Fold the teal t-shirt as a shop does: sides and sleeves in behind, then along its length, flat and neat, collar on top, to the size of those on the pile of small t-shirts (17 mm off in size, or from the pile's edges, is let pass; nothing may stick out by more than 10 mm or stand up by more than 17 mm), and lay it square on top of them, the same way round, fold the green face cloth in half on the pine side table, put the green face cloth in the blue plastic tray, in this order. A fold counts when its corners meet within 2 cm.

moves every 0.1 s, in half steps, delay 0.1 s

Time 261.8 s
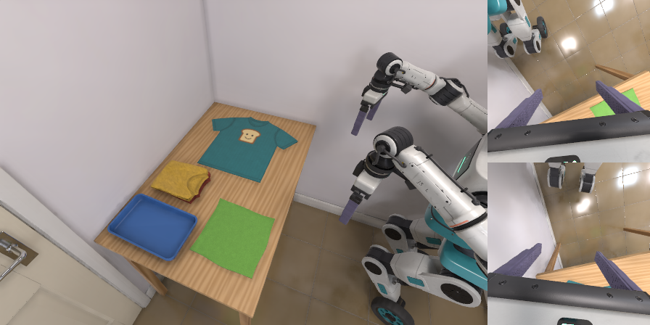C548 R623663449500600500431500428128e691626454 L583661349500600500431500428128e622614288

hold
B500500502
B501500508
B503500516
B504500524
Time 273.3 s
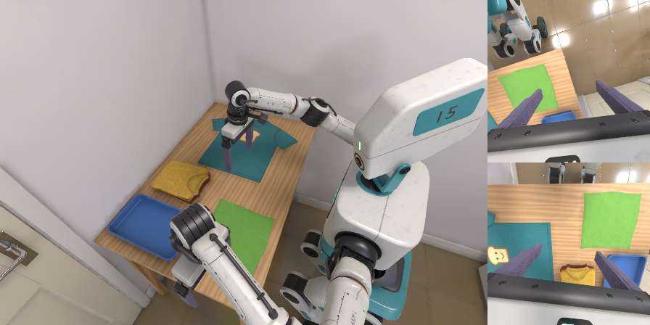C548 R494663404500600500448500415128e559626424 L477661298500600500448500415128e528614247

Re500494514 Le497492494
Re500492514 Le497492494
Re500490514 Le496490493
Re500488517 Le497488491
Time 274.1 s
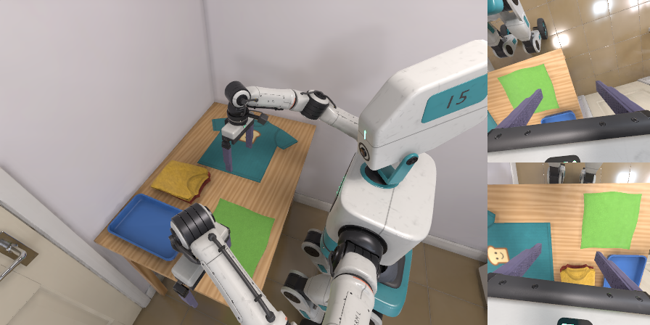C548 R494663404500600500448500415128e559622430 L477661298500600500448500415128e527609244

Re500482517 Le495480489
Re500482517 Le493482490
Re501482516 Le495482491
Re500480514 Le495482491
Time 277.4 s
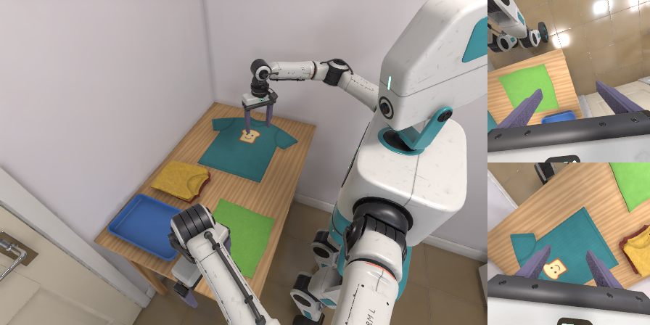C548 R514669456499600500408499462085e586613469 L477661298500600500448500415128e523596239

R537514594500526500500
R536514593500528500494
R535514589500528500500
R533516584501526499494
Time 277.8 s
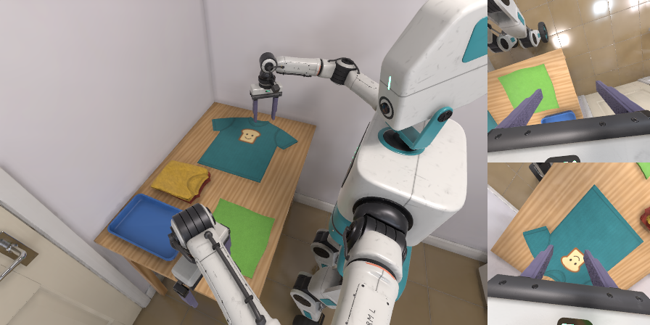C548 R522673477500600500402500482073e596615474 L477661298500600500448500415128e523596239

R532518580501526499500
R528518576500526500494
R527518569500526500500
R524516563503528500494
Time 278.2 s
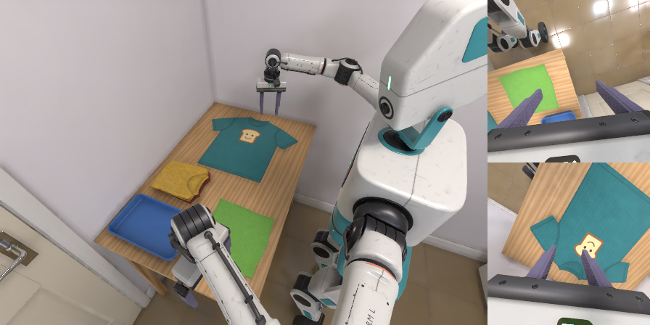C548 R529677494500600499400500502061e601616476 L477661298500600500448500415128e523596239

R520518553503528500500
R517520544500526500500
R515524539500522500500
R513528534503516500497
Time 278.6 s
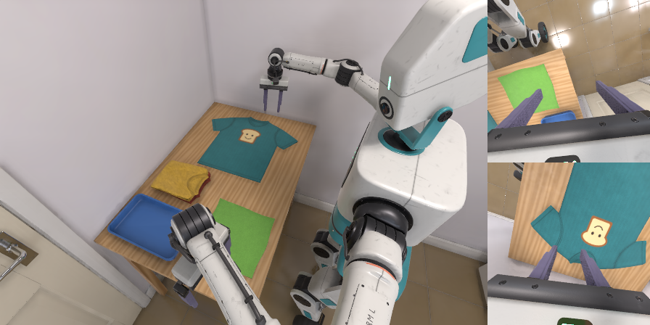C548 R533681505500600499402500522055e603618477 L477661298500600500448500415128e523596239

R512532530503514500500
R511534526500516500500
R508530520500516500500
R507524516500514500500
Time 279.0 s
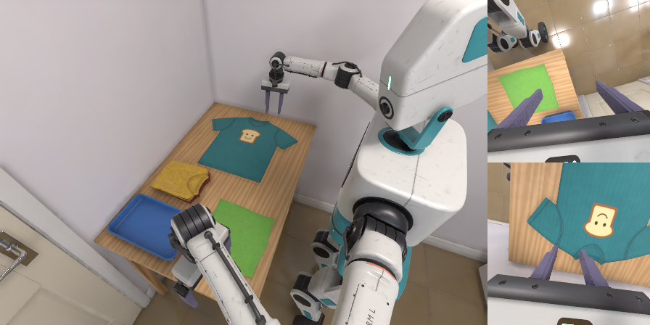C548 R536688511500600500406500534052e603621477 L477661298500600500448500415128e523596239

R504514510
R500506503500502500503
hold
hold
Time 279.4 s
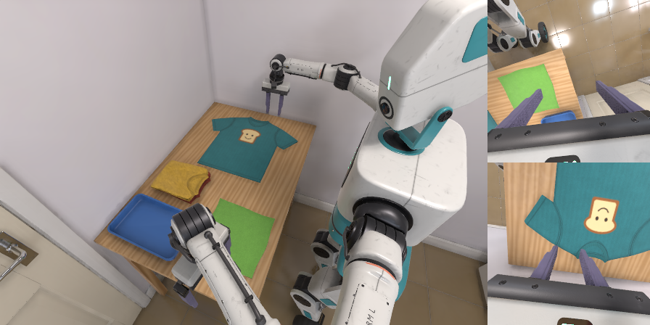C548 R537691513500600500408500538052e602622476 L477661298500600500448500415128e523596239

hold
R500498500501500501495
hold
R500500500500500500500
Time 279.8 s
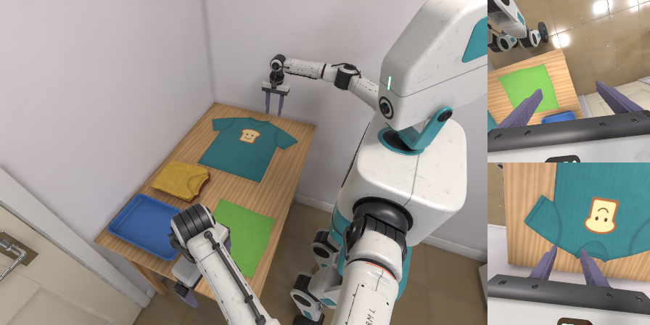C548 R537690513500600500408500538055e603622477 L477661298500600500448500415128e523596239

R500500500500500500505
hold
hold
hold
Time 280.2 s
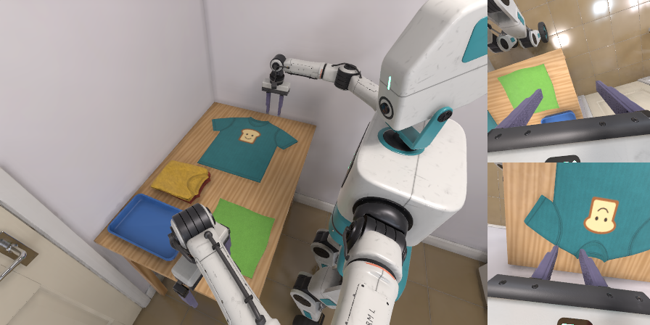C548 R537690513500600500408500538050e603622477 L477661298500600500448500415128e523596239

L500500503503500500500
L501504507506498497500
L501506510510498496500
L503508514514498495500
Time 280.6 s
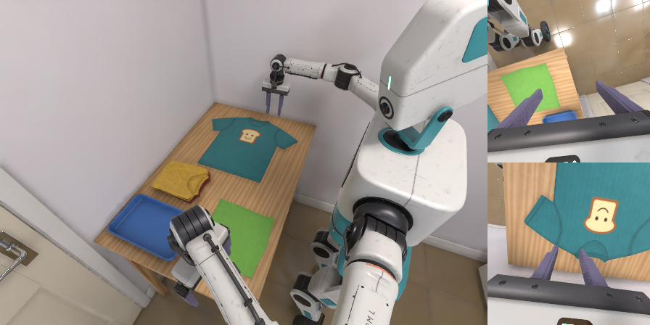C548 R537690513500600500408500538050e603622477 L477661299501600503449503414128e523597238

L504510521517500492500
L505512528520500492500
L506514538524500491500e492556494
L506512550529502489500e486564500
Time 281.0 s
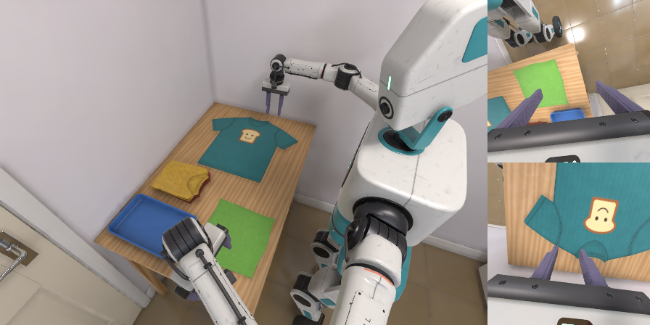C548 R537690513500600500408500538050e603622477 L478664304507598517450518416128e522604236

L509510561531506487500e480570508
L510506574533508485500e474574514
L514500587534512487500e470574526
L516492598534516487500e462574539
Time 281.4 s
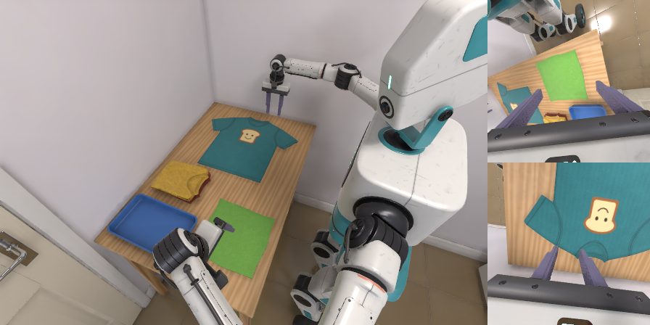C548 R537690513500600500408500538050e603622477 L480665319518590540449543426128e518620238

L522486609536520485500e458566549
L527474618536526488500e452560563
L531470622531528489500e449556577
L533474621528530492500e446542588
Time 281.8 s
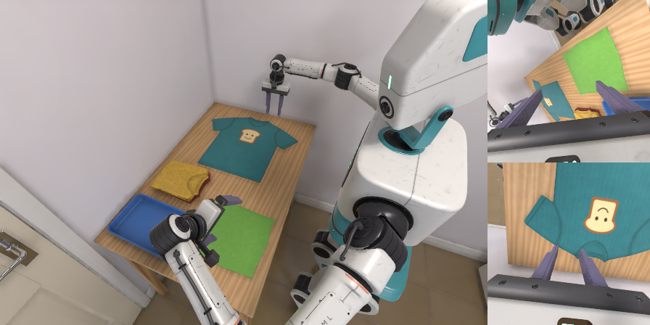C548 R537690513500600500408500538050e603622477 L485661343535575556443565450128e509635249

L535476621523534495500e447528598
L544474621518536499500e448516608
L550476621514536503500e454500611
L543496614510534510500e462496614
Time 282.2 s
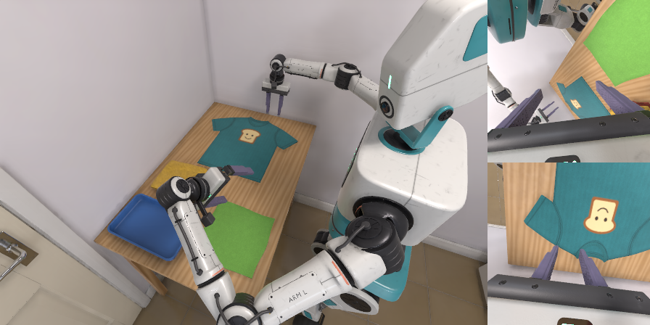C548 R537690513500600500408500538050e603622477 L494656370553564555436573477128e496642271

L524532607501530518500e475498615
L513564601494528525500e485494614
L512574594492528530500e492486610
L511572584491528534500
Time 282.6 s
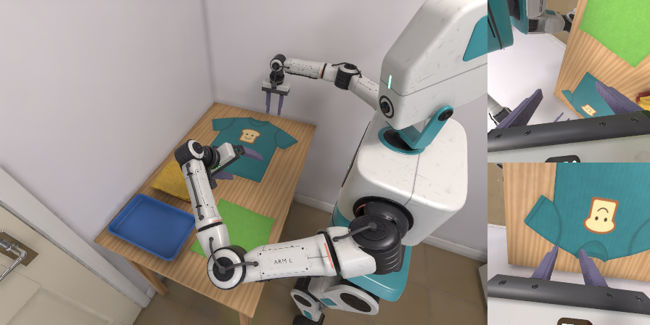C548 R537690513500600500408500538050e603622477 L500664394556573540422563494128e490640298

L510566574491528537500
L508560567489528538500
L506552558488528537500
L500544550488528537500
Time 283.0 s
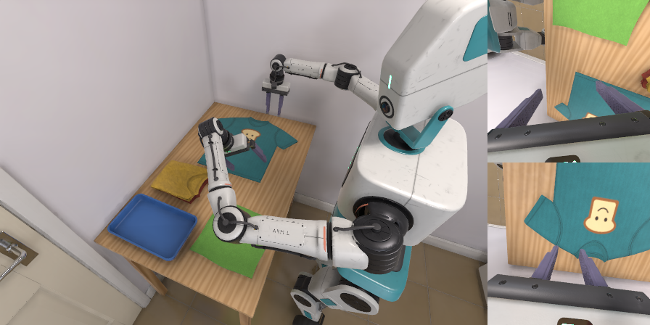C548 R537690513500600500408500538050e603622477 L503677410542588522409541510128e492636321

L496536542489526535500
L495528535489524535500
L492520530491520534500
L491512525492518530500
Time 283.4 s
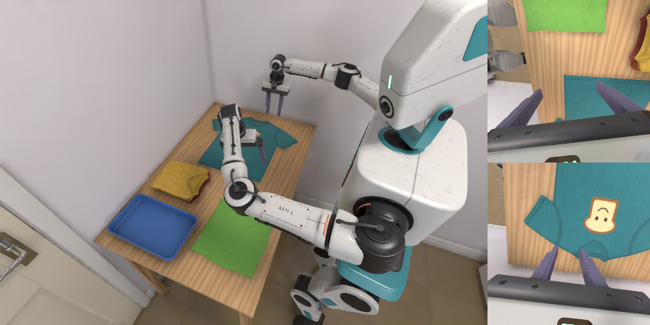C548 R537690513500600500408500538050e603622477 L503684418523597509405521524128e498631338

L491508522492516524500
L491504517494512520500
L493502513495510515500
L494500508498508510500
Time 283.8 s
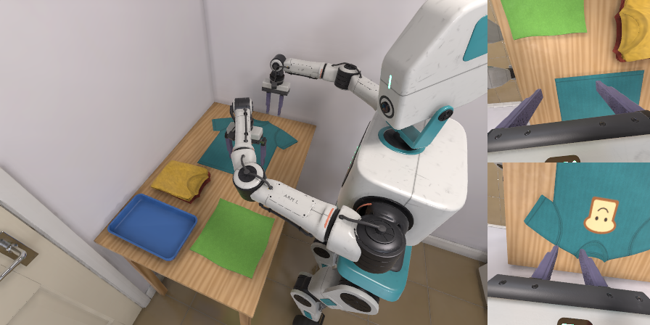C548 R537690513500600500408500538050e603622477 L501686423504600501407503536128e503627347

L497498506500504506500
hold
hold
R501502501 L500504500500500500460
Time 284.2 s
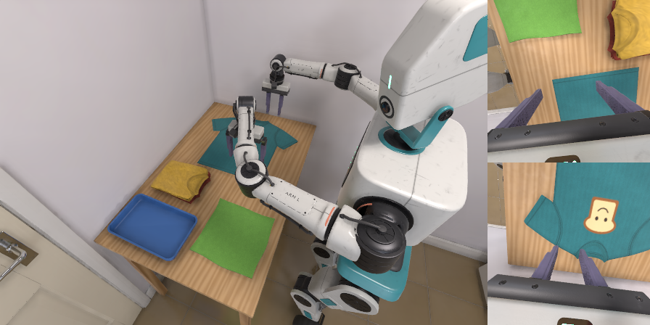C548 R537690513500600500408500538050e603622477 L500685424500600500408500538128e505625349

R501512504 L500516503500500500460
R500526508 L500532506500500500460
R500536511 L498544510500500500460
R501540513 L498550513500500500460
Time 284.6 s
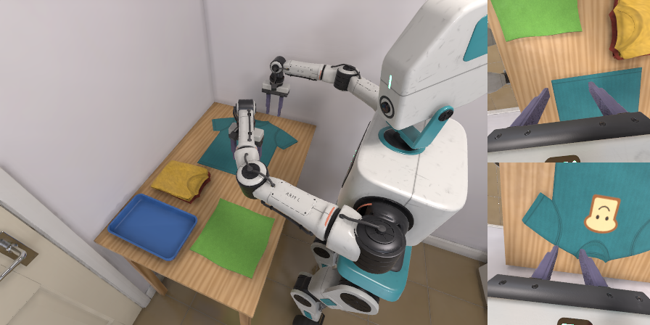C548 R537694514500600500408500538050e602623476 L500690425500600500408500538083e505627350

R501544516 L501556513500500500475e515518513
R504546516 L501558513
R501546513 L501556513
R501544513 L500552511
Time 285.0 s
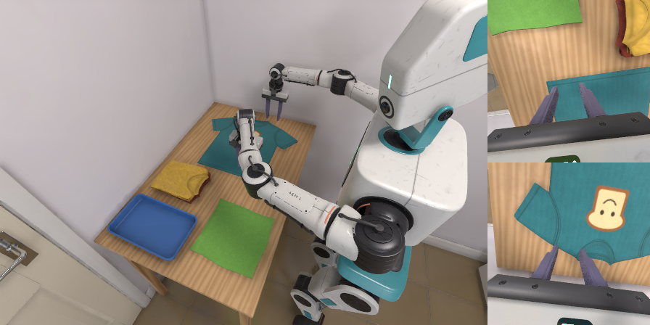C548 R537704517500600500408500538050e599627475 L500703428500600500408501538050e509632353

R498538510 L498546507
R500532506 L498540504
R500528503 L500532503
R501524501 L499524501
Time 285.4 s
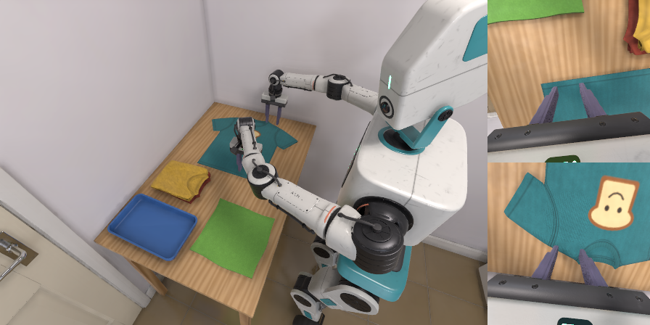C548 R537712519500600500408500538050e595631473 L500712429501600500408501538050e513636356

R500522500 L499522501
R500520500 L500520500
R500518500 L501518501
R499516501 L500516500
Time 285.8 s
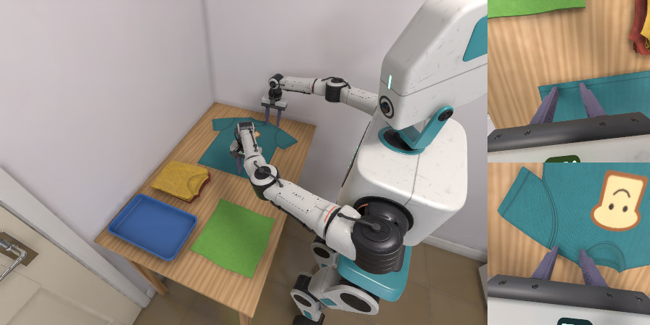C548 R537717519500600500408500538050e594633471 L500717429500600500408500538050e515638356

R499514501 L500514500
R500510500 L500510500
R500506500 L500508500
hold
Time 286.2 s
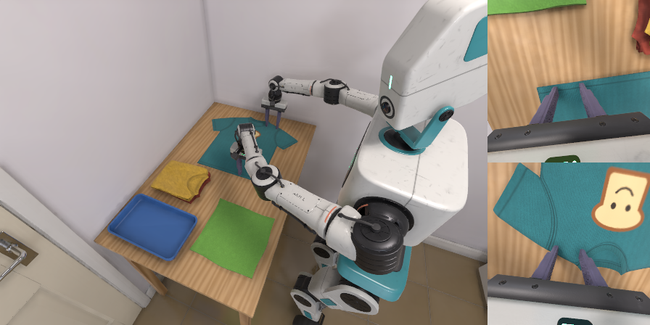C548 R537719519499600500408499538050e592635470 L500719429500600500408500538050e516639357

hold
hold
R500506500499500499494 L500508500500500500493
hold
hold
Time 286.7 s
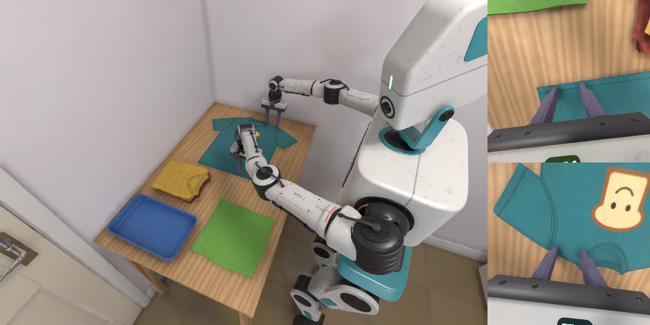C548 R537719519500600500408500538050e591635470 L500719429500600500408500539050e516639357

L500508500500498500504
hold
hold
R503506500500500500495 L499508499499500499495
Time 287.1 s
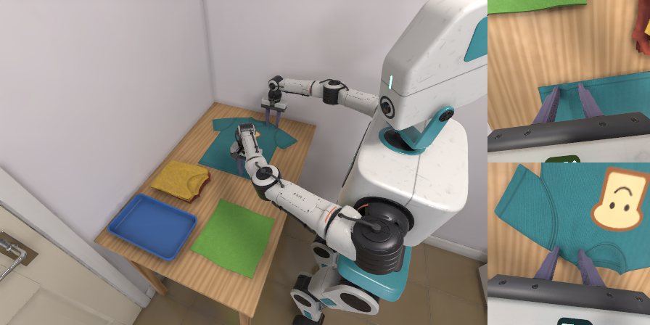C548 R537719519500600500408500538044e591635469 L500719429500600500407499538044e516640357

hold
L500508500500500500500
hold
hold
